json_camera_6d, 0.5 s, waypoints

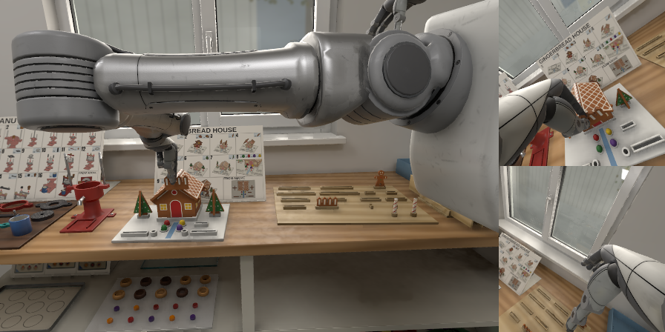R 383 -372 852, -28 88 38, -20 -44 87, 104, tips 9 -10 133, 25 112 135, 7 113 135, -11 113 131. L -222 36 850, 6 94 33, 7 33 -94, 0, tips 17 -42 134, 17 -60 135, 7 -49 68, -11 -47 60. Base. Camera 1281, -2 -96 -27
{"right": {"position": [0.383, -0.372, 0.852], "rotation": [-0.938, -0.167, -0.304, -0.204, -0.445, 0.872], "gripper": 0.104, "thumb": [0.009, -0.010, 0.133], "index": [0.025, 0.112, 0.135], "middle": [0.007, 0.113, 0.135], "ring": [-0.011, 0.113, 0.131]}, "left": {"position": [-0.222, 0.036, 0.850], "rotation": [0.996, -0.078, 0.051, 0.074, 0.325, -0.943], "gripper": 0.000, "thumb": [0.017, -0.042, 0.134], "index": [0.017, -0.060, 0.135], "middle": [0.007, -0.049, 0.068], "ring": [-0.011, -0.047, 0.060]}, "base": [0.000, 0.000, 0.000]}

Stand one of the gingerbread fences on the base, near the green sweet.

{"right": {"position": [0.383, -0.372, 0.852], "rotation": [-0.938, -0.166, -0.304, -0.204, -0.445, 0.872], "gripper": 0.104, "thumb": [0.009, -0.010, 0.133], "index": [0.025, 0.112, 0.135], "middle": [0.007, 0.113, 0.135], "ring": [-0.011, 0.113, 0.131]}, "left": {"position": [-0.329, 0.067, 0.821], "rotation": [0.994, -0.090, 0.055, 0.081, 0.320, -0.944], "gripper": 0.000, "thumb": [0.018, -0.059, 0.128], "index": [0.020, -0.044, 0.129], "middle": [0.007, -0.049, 0.068], "ring": [-0.011, -0.047, 0.060]}, "base": [0.000, 0.000, 0.000]}
